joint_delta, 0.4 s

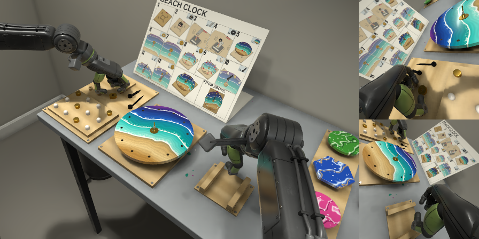R joints 98 41 -95 86 107 -55 -19, 553 -124 78, 0 0 -100, 50 86 0, 10, tips 17 29 106, 17 65 107, 6 43 74, -10 40 66, -22 39 60. L joints 82 76 -85 106 82 -51 9, 488 337 13, -1 0 -100, -92 40 1, 18, tips 17 -24 106, 17 -70 108, 6 -44 74, -10 -40 66, -22 -39 60. Torso joints 338. Base. Camera 204 -349 571, 48 56 -68, 79 -61 6

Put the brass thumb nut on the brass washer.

Rt500499500i500500500m500499500r500500499l500500500 L481498493498485524504501t500500501i500500500m500500499r500500499l500500500 B500500500
